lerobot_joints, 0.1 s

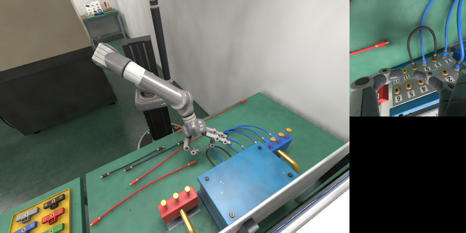R joints 34 40 72 112 -77 44 -25, 624 246 135, 42 24 -88, 2 96 27, 26, tips 0 -26 158, 30 124 157, 0 23 160, -30 125 157. Torso joints 682. Base. Camera 1047 119 811, -72 3 -70, 16 98 -12
{"j1.pos": 33.6, "j2.pos": 39.8, "j3.pos": 72.3, "j4.pos": 112.2, "j5.pos": -76.7, "j6.pos": 44.4, "j7.pos": -24.9, "grip.pos": 17, "thumb_x.pos": 0.0, "thumb_y.pos": -26.1, "thumb_z.pos": 158.0, "index_x.pos": 30.3, "index_y.pos": 124.0, "index_z.pos": 157.4, "middle_x.pos": 0.0, "middle_y.pos": 23.2, "middle_z.pos": 159.8, "ring_x.pos": -30.3, "ring_y.pos": 124.7, "ring_z.pos": 157.0, "t1.pos": 681.9, "forward.pos": 0.0, "left.pos": 0.0, "turn_left.pos": 0.0}

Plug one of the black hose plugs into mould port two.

{"j1.pos": 38.4, "j2.pos": 35.5, "j3.pos": 71.1, "j4.pos": 116.7, "j5.pos": -77.9, "j6.pos": 43.4, "j7.pos": -18.2, "grip.pos": 17, "thumb_x.pos": 0.0, "thumb_y.pos": -26.3, "thumb_z.pos": 158.2, "index_x.pos": 30.3, "index_y.pos": 124.8, "index_z.pos": 156.6, "middle_x.pos": 0.0, "middle_y.pos": 22.7, "middle_z.pos": 159.9, "ring_x.pos": -30.3, "ring_y.pos": 125.4, "ring_z.pos": 156.8, "t1.pos": 681.6, "forward.pos": 0.0, "left.pos": 0.0, "turn_left.pos": 0.0}
